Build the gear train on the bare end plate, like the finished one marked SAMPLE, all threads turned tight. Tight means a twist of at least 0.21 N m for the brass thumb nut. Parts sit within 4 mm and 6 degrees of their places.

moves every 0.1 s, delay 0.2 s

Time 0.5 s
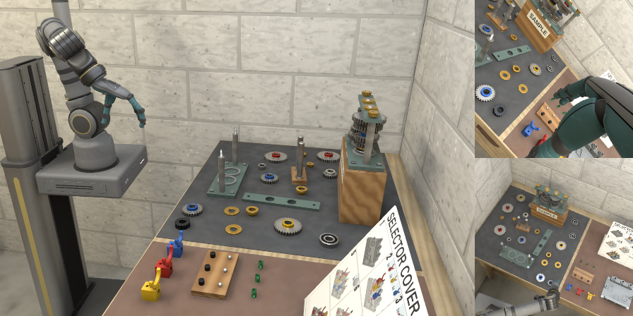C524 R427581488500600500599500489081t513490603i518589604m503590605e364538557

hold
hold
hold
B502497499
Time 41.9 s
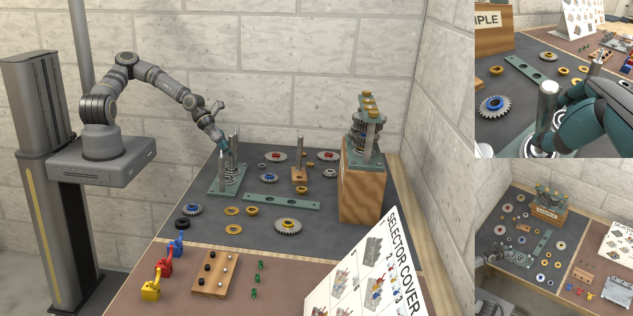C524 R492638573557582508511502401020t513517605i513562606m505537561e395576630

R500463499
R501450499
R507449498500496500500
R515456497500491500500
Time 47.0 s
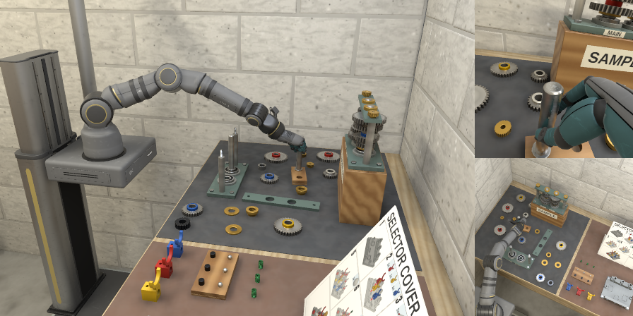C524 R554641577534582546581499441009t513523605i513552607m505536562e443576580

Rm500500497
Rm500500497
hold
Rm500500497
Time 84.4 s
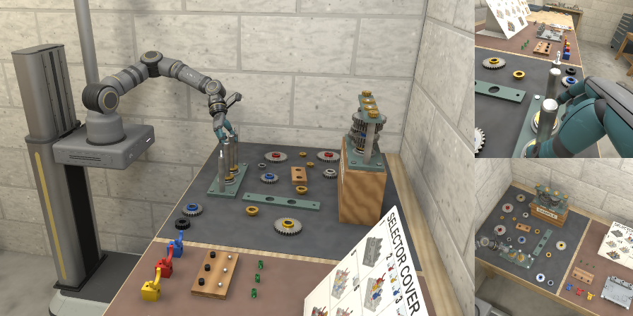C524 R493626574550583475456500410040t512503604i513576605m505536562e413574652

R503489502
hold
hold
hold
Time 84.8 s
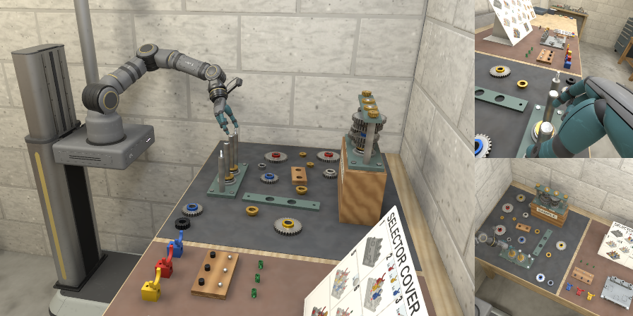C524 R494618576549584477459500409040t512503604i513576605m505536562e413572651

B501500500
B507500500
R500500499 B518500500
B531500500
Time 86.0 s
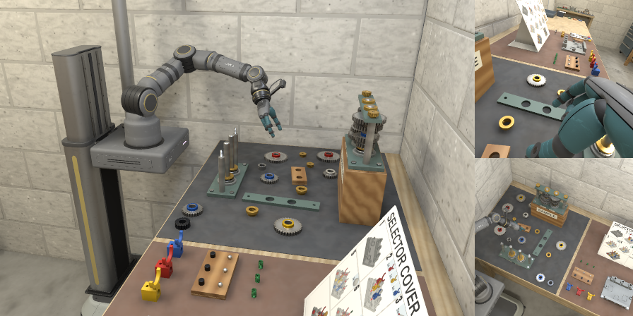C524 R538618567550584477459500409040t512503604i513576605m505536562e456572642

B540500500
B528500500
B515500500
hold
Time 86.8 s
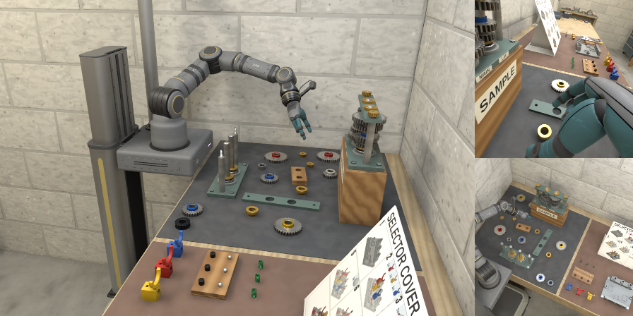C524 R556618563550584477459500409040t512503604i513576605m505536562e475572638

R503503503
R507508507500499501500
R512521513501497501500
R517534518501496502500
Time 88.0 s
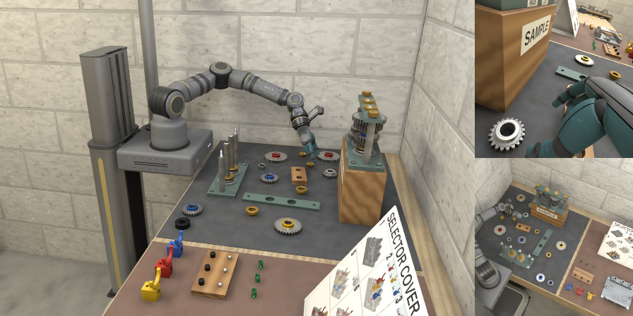C524 R571649579548587484469500405040t512503604i513576605m505536562e483588638

hold
hold
hold
R507503495
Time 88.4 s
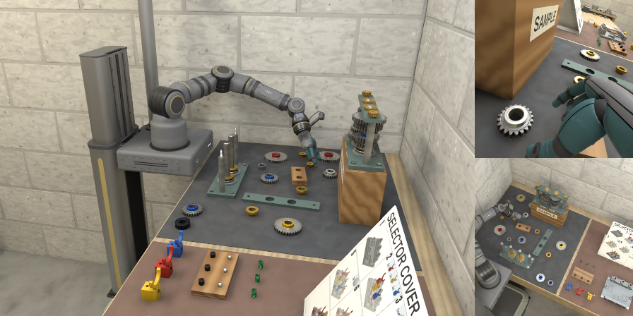C524 R571651580548586484469500405040t512503604i513576605m505536562e484590637

R514507492
R521513488
R524516487501499500500
R521518488
R516517491
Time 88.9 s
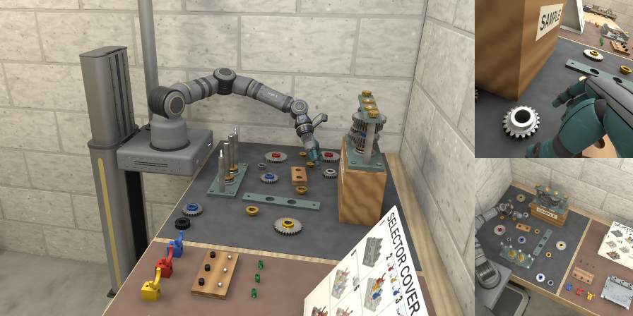C524 R577655577547587484469500405040t512503604i513576605m505536562e488594632

R511515493
R507512495500500500500
R504508497
R502504498
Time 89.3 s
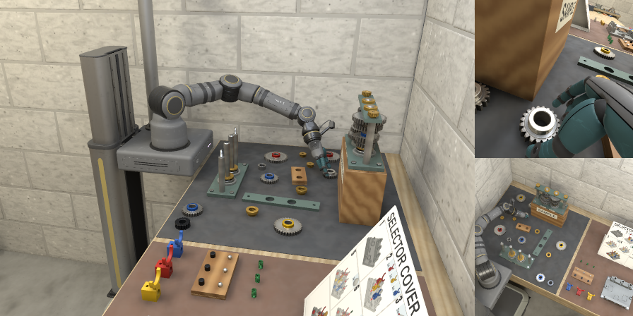C524 R581659575548587485470500405040t512503604i513576605m505536562e492598627

hold
Rt500503500i500498500
Rt500505500i500496500
Ri500496500
Rt500505500i500496500
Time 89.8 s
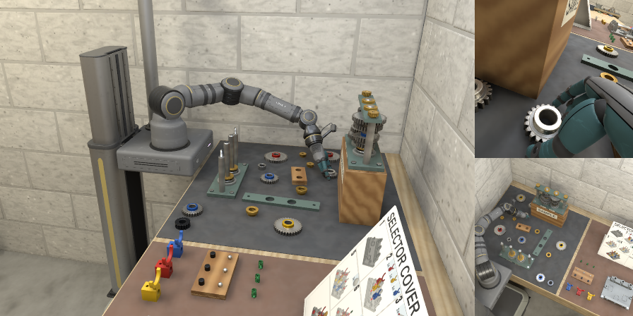C524 R582661574547587485470500405038t513505604i513574605m505536562e493599627

Rt500504500i500496500
Rt500504500i500496500
Rt500504500i500495500
Rt500504500i500495500
Rt500504500
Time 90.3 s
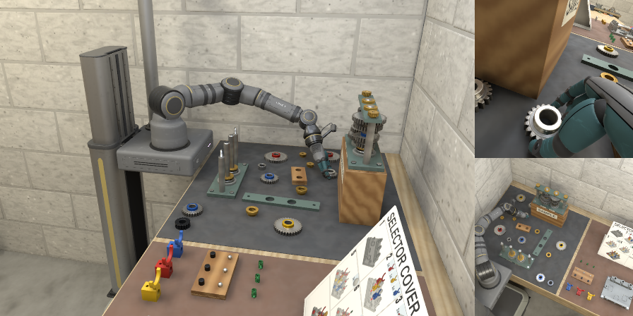C524 R582661574548587485470500405030t513510604i513568606m505536562e493599627

Rt501515498i501485498m500500498
Rt502525495i503476495m500500497
Rt502527494i503473493
Rt502529493i503472492m500500497
Rm500500497
hold
Rm500500497
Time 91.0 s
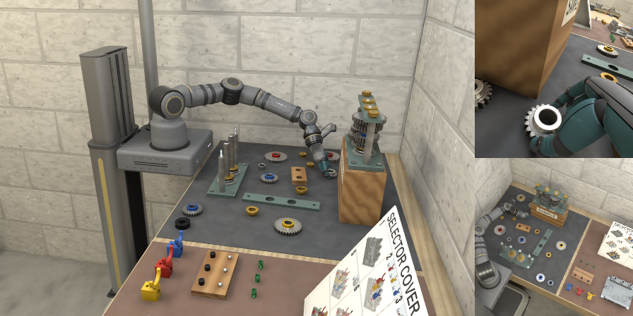C524 R582661574548587485470500405027t513512604i512566605m505536558e493599627

Rt502522496i503480496
Rt501514498i502487498m500500498
Rm500500498
hold
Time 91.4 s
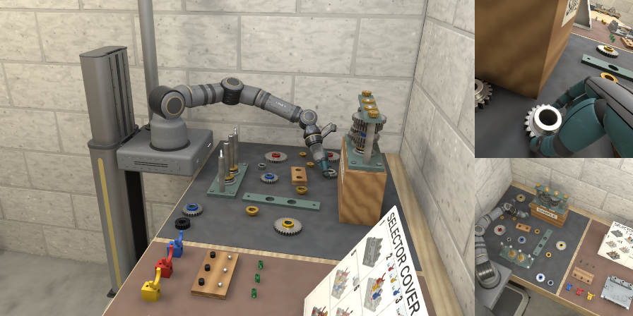C524 R582661574548587485470500405028t513511605i513567605m505536555e493599627

Rt500516497i501483497m500501498
Rt501519497i502481497
Rt501522496i502478496
Rt502525495i503475495
Rt502527493i503473493
Rt502529493i503472492
hold
R499498499
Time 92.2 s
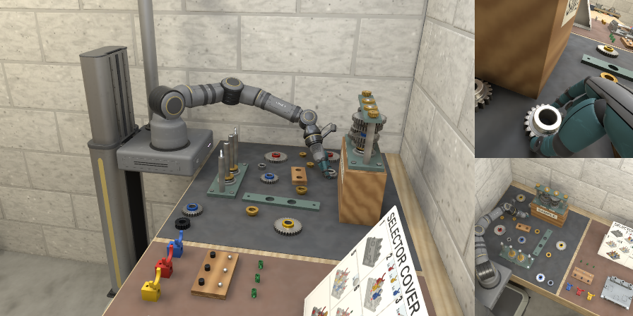C524 R582661574548587485470500405028t513512604i513566605m505537553e493599627

R498490498500498500500t502526494i503476494
R493479497500496500500t501518497i502484497
R481466494500491500500t501515498i502486498
R468459492500487500500t501514498i502487498
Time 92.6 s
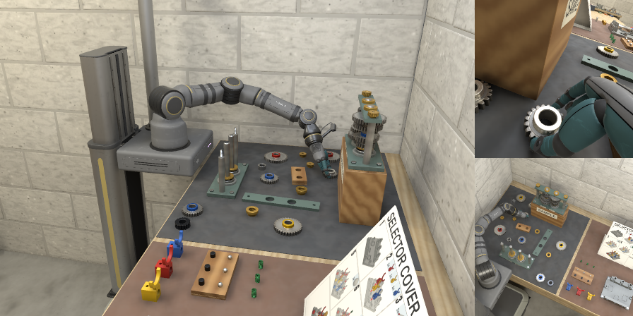C524 R582659574548587486472500404028t513511605i512566605m505537553e492597628

R457456488500484500500t501517497i502484497
R451456484500482500500t501520497i502481497
R452456476500481500500t501523496i502478496
R457457468500481501500t502525494i502476494
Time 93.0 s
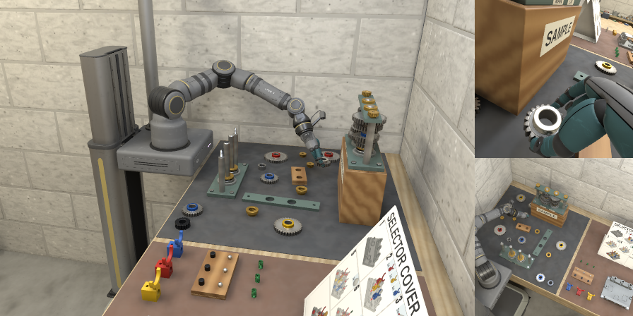C524 R570644571550586494488500401028t512511604i513567605m505537553e482579635

R464457459500481501500t503527493i503473493
R472457454500481501500t503528492i503472492
R478458450500482500500t503528493
R483460450500482500500
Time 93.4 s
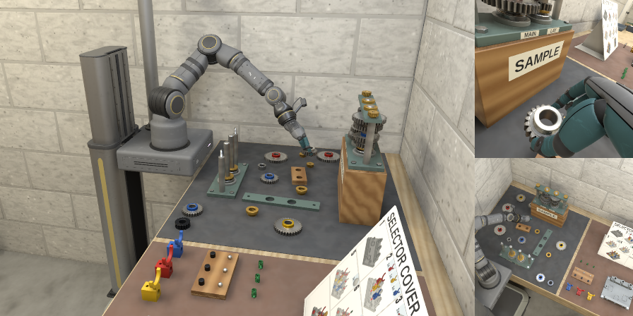C524 R557628558549587507513500401028t512512604i512567605m505537553e472555624

R488465456500485500500
R492470464500488500500
R496480477500492499500
R499489488
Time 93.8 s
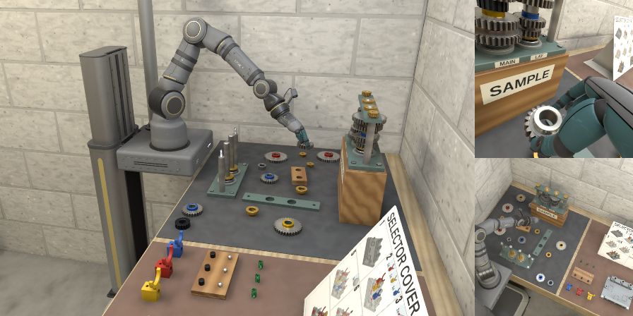C524 R553619546547587515528501404028t512512604i511566605m505537553e464541602

hold
R500498499500500500500
hold
hold
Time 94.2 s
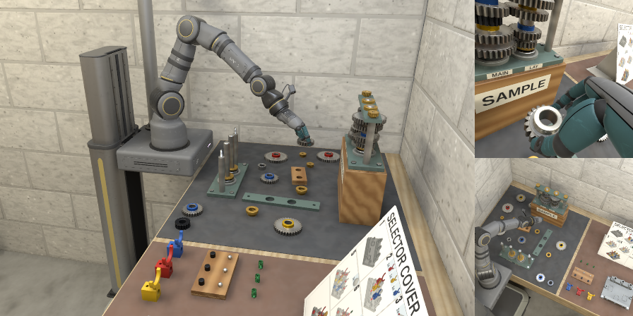C524 R552616543547587516532500405028t512512604i511566605m505537553e462540598

hold
B497500500
B488500500
B475500500
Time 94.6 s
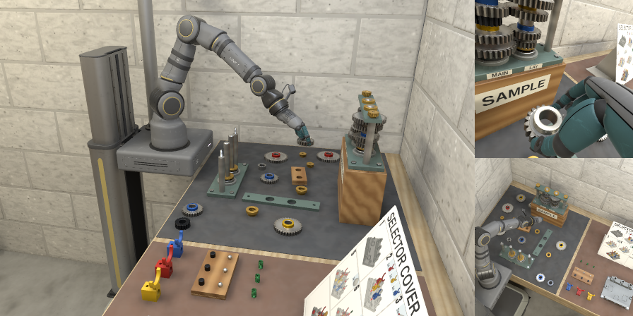C524 R552616543547587516532500405028t512512604i511566605m505537553e462540598

B462500500
B452500500
B444500499
B438501499
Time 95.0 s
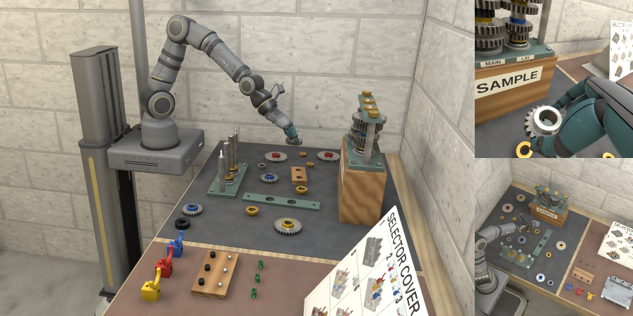C524 R535616547547587516532501405028t512512604i511566605m505537553e447540601

Rt502529493 B436501500
B436500500
B439500500
B446500500
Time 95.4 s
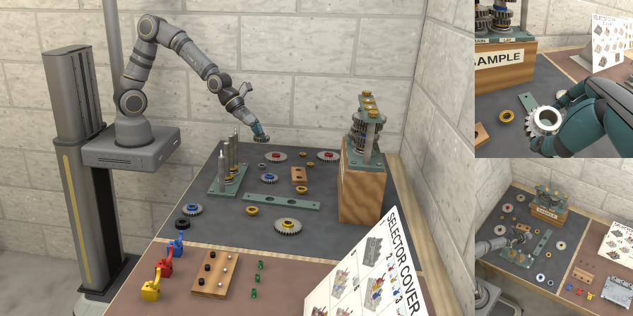C524 R511616552547587516531500405028t512512604i511566605m505537553e421540607

B455500500
B465500499
B478500499
B491500500
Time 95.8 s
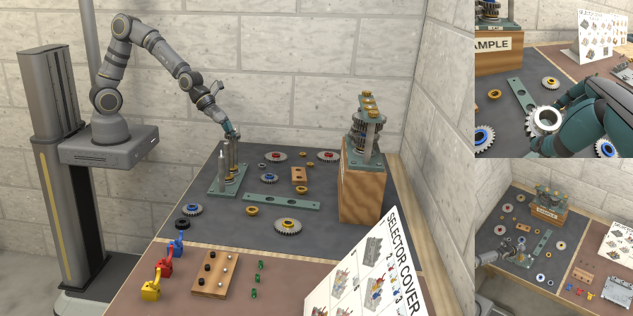C524 R490616556547587516531500405028t512512604i511566605m505537553e402540611

hold
Rt501529493
hold
hold
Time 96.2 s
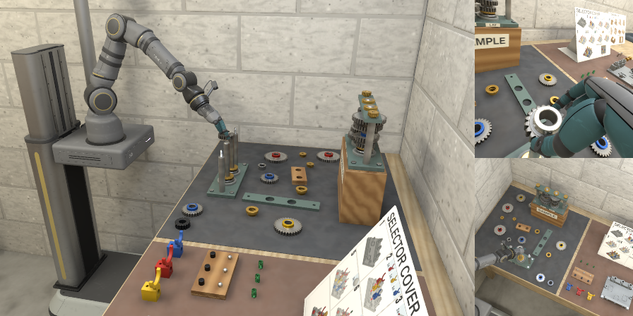C524 R490616556547587516531500405028t512512604i511566605m505537553e399540611

hold
hold
R500505500501500499500
R500511501502500498500
R500514501502500498500
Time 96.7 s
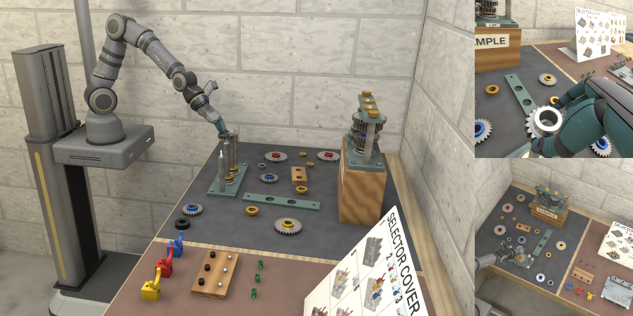C524 R489616556547587516531500405028t510512604i511566605m505537553e399540611

R500513500
R500511500501500499500
R500510500
R500512500
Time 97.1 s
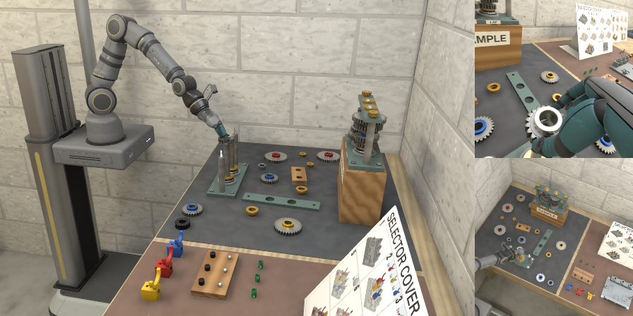C524 R489620557549585518531502405028t510512604i511566605m505537553e401540609

R500516500
R500524499
R500532499
R500538499
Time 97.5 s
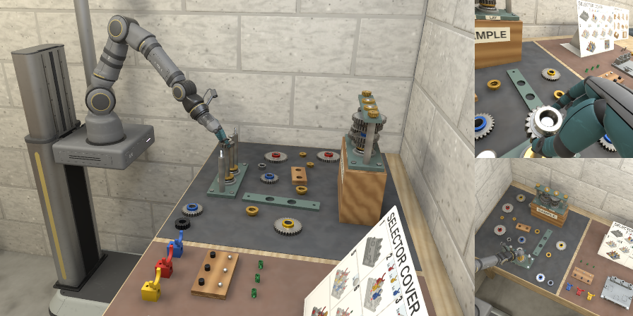C524 R490625557549585518531502405028t510512604i511566605m505537553e403541608

R500541499
R499542500
R499542500
R499537500
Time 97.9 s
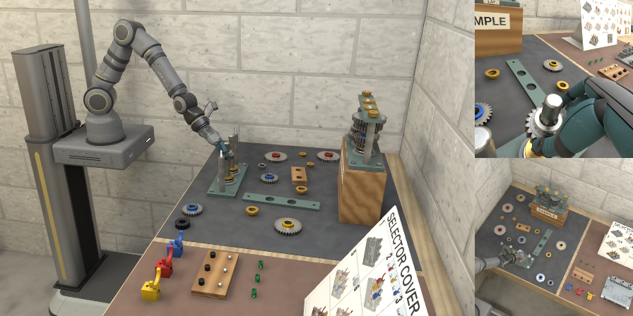C524 R490639557549585518531502405028t510512604i511566605m505537553e410545603

R499531500
R500519500t504529493
hold
hold
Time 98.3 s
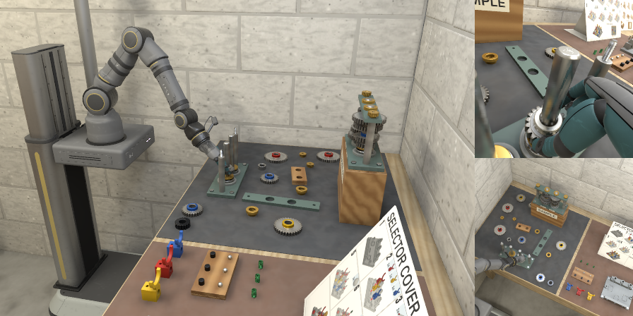C524 R489650557549585518531502405028t510512604i511566605m505537553e416550600

hold
hold
R500500499t502515498i503486498
Rt499500500i500499500
Rt500499500i500501500
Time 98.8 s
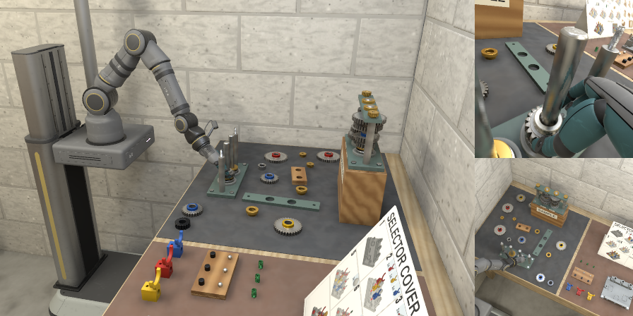C524 R490651557549585518531502405028t511512604i511566605m505537553e417550600

Rt500499500i499502500
Rt500499500
Rt500498500i500502500
Rt501492500i500508500m500499503
Rt502493500i501507500m500499506
Rt502496500i501504500m500498506
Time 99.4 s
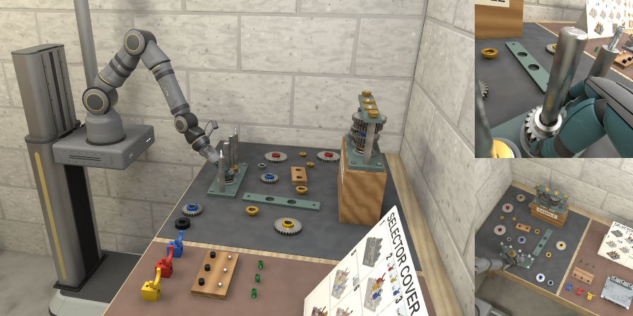C524 R490651557549585518531502405034t510507605i511571605m505537553e417551600

Rm500500505
R500495500t501501500i501499500m500500504
R500486500m500501503
R500474500
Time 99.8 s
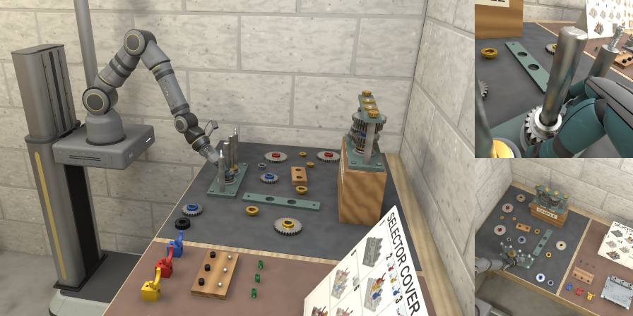C524 R490651557549585518531502405040t513503605i512575605m505536561e417550600

R500461500
R500453500m500500501
R500449500
R500453500
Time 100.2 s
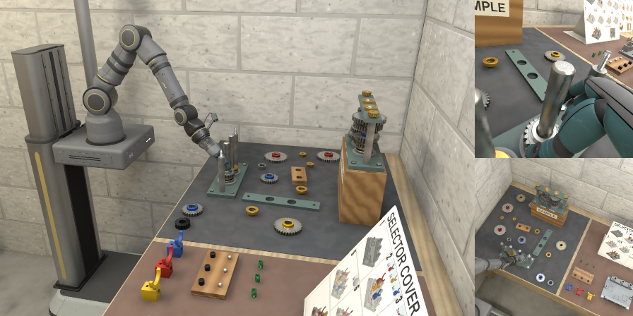C524 R490638557549585518531502405039t513504605i513575605m505537562e410545603

R500462500
R500474499
R500485499
hold
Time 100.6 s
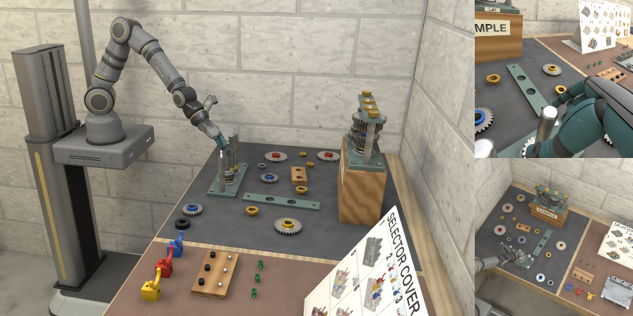C524 R489626557549585518531502405039t513504605i513575605m505536562e403541607

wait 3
Ri500501500
Rt500497500i502505500m500501509
Rt500492500i504510500m499511528
Rt500488499i505509500m499535540
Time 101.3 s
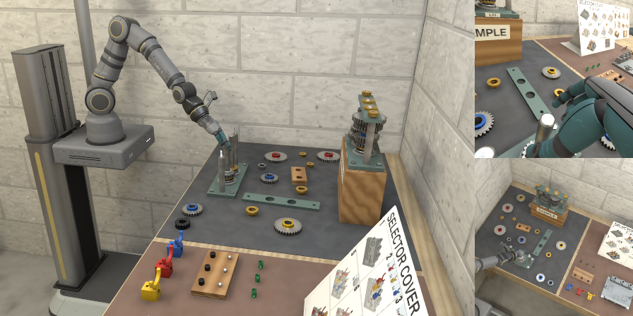C524 R489625557549585518531502405040t513504605i513575605m505536563e403541608

Rt500488499i506510499m500546534
Rm501543517
Rm501524502
Rm501512499
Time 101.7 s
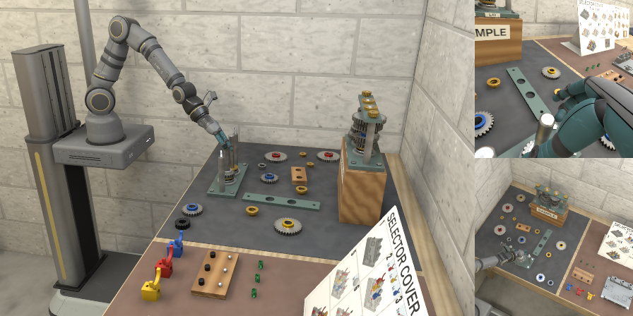C524 R489625557549585518531502405075t513491604i518587605m504571605e403541608

hold
hold
R502491500499496502500
R504481502498492503500t500507501i500497501m500497500
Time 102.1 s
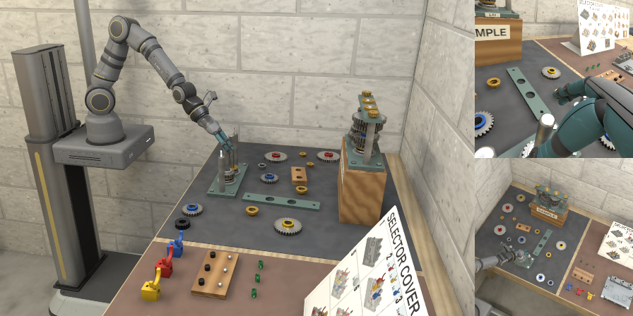C524 R489625557549585518531502405081t513489603i520589604m505589605e403541608

R512473508498487505500t500513501i500492501m500491500
R521473516497483507500t500516501i500488501m500487500
R531483524496480508500t500513500i500488500m500488500
R537495530495479508500t500511500i500489500m500488500
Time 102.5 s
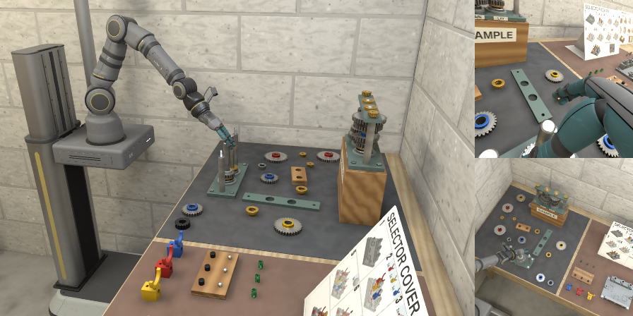C524 R492618559543588522543502410069t513500604i520581606m505582605e400540606

R540507533495478507500i500490500m500495500
R540515534494478507500t500504500i500495500m500495500
R537519536494478507500i500496500m500496500
R534521539493478506500t500507500i500499500
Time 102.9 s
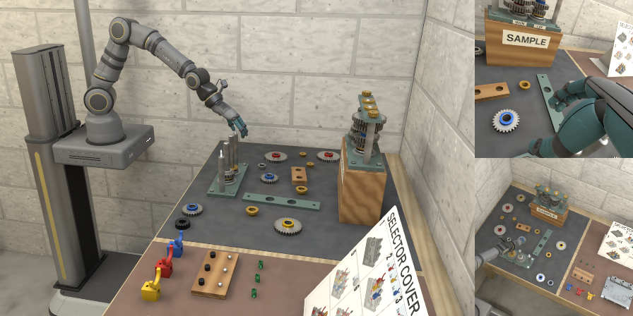C524 R503618568530592525561501421048t513510604i520570606m505572605e407544605

R530522541493478505500t499500500i500499500m500498500
R526522543493478505500t500505500i500497500m500498500
R522522545492478505500t500497500i500499500m500499500
R520522547492478504500
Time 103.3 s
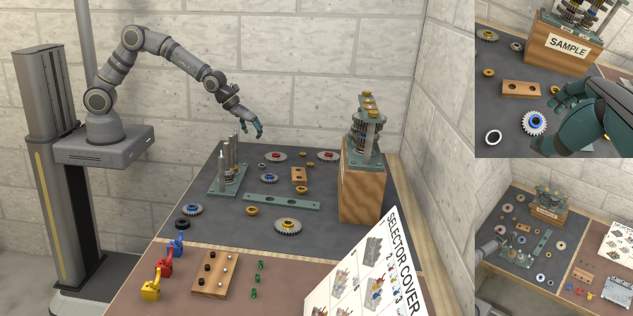C524 R514625581517596523579501438042t513514604i520568606m505568605e416550606

R517522548491478504500
R515522549491478503500
R512522549491478503500
R510521550491478502500
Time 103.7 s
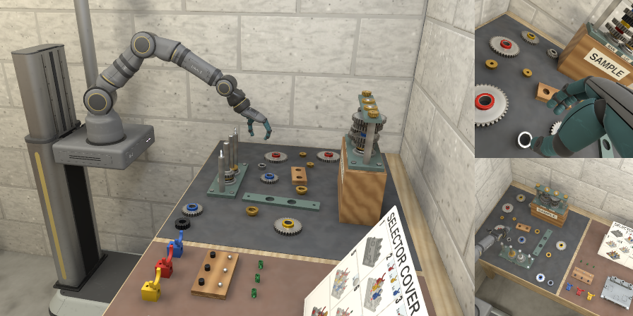C524 R520633596506598516592501460043t513512604i520567606m505568605e422555609

R508521549491478502500
R507520548492479501500
R505517541493482500500
R504513533494486500500
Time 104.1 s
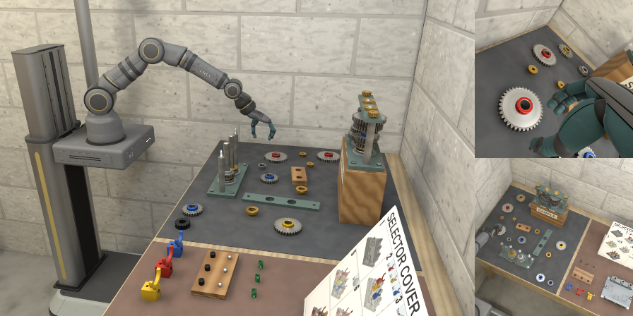C524 R523640612501600507599501484044t513511604i520567606m505568605e426561613

R502508520496491500500
hold
hold
hold
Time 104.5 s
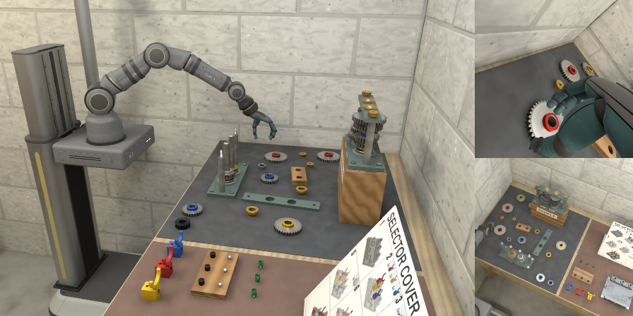C524 R525645623499600500600501500044t513511604i520567606m505568605e428564616

hold
B503500500
B512500500
B525500500
